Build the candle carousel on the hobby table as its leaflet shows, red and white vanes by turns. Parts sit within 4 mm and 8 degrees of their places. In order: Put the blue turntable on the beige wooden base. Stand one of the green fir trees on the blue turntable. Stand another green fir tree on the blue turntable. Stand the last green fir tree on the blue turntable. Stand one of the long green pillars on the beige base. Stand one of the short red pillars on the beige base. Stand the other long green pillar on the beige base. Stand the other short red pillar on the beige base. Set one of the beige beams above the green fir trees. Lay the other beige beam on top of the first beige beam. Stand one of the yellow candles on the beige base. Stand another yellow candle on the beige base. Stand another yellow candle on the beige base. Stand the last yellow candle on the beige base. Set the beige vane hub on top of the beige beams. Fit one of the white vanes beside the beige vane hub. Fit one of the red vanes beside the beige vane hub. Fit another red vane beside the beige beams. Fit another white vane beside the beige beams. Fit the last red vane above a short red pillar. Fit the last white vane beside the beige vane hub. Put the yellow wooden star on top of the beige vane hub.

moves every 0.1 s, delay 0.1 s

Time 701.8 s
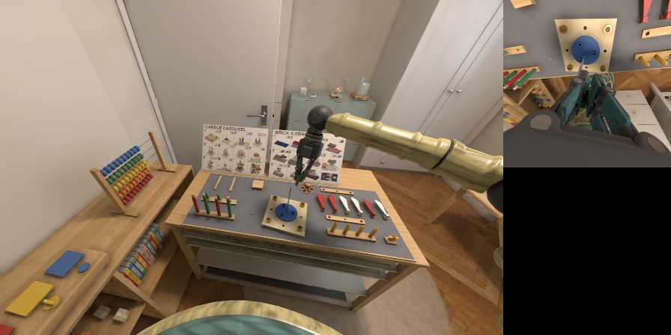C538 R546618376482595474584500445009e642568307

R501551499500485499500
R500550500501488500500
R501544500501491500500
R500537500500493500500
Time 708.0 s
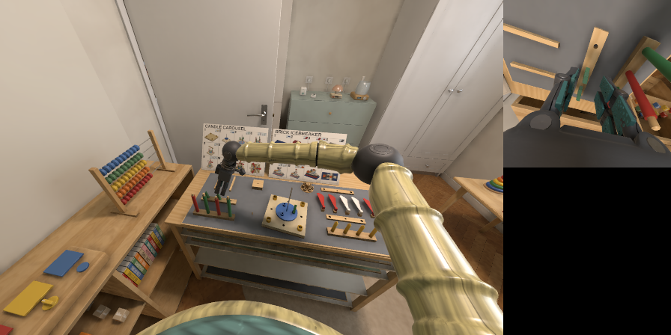C538 R458653395470595504485500401040e582574341

R500507500
hold
hold
R500506500500500501482
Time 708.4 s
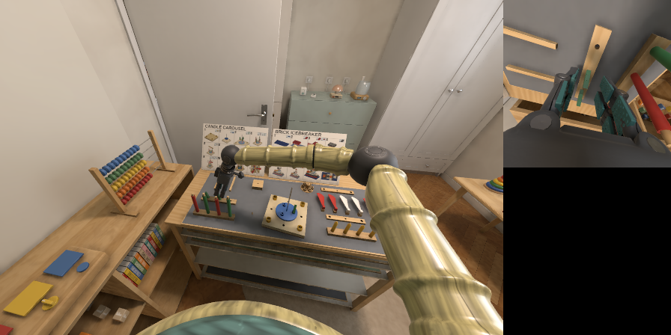C538 R457657395470595505484500401040e581576341

R500513500
R501517500
R500516500
R500514500
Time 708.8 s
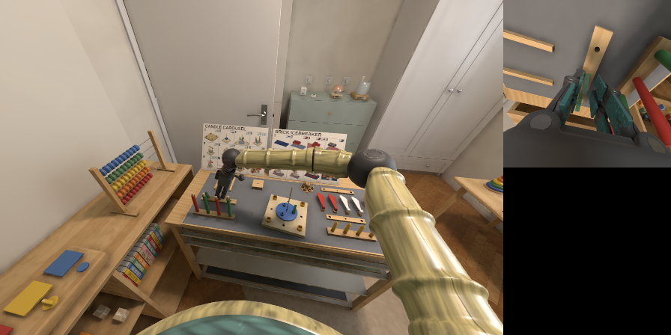C538 R457661395469595505484500401022e581579341

R500512500
R500509500
R500505500
R500502500
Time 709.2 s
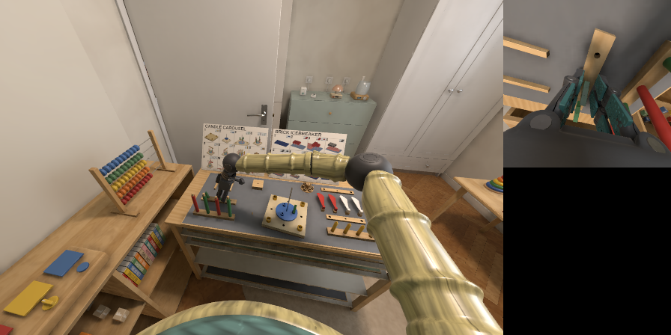C538 R457667395469595505484500401022e580582341

hold
R500500500500500500478
hold
hold
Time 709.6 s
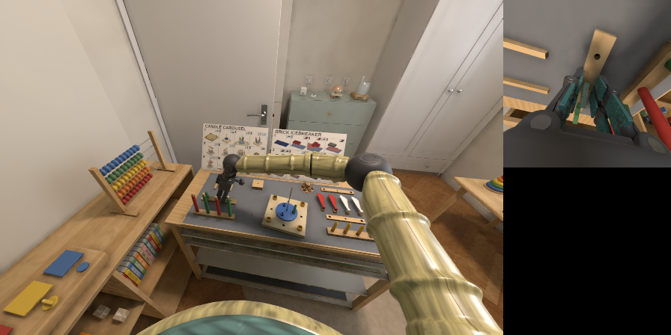C538 R457667395469595505484500401022e580582341

hold
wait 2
R500496499
R500489499
R503480500
